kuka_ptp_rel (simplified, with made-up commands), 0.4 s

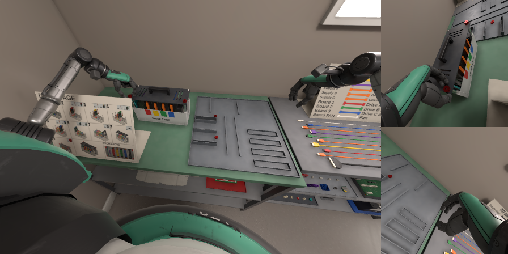R joints 52 38 -28 83 49 -79 3, 610 -275 236, 0 -1 -100, 96 27 -1, 28, tips 15 25 124, 24 68 125, 7 68 125, -10 40 66, -21 39 60. L joints 34 56 -9 71 80 -80 -49, 515 478 182, 0 2 -100, -79 62 2, 26, tips 15 -26 125, 24 -67 126, 7 -67 125, -10 -41 66, -22 -40 59. Torso joints 367. Base. Head 17 49. Camera 86 22 571, 61 19 -77, 28 -96 -1

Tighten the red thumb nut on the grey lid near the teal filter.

R: PTP_REL {A1 0.12, A2 -0.13, A3 -0.08, A4 -0.25, A5 -0.06, A6 0.04, A7 -0.07}
L: PTP_REL {A1 -10.91, A2 3.83, A3 3.20, A4 13.32, A5 -12.10, A6 10.37, A7 32.61}
L: GRIP(25.8)
L: SET_ring({ring_x 0.0, ring_y 1.0, ring_z -0.1})
L: SET_little({little_x 0.9, little_y 1.1, little_z 1.0})
SET_base({forward -0.1, left 0.1, turn_left -0.05})
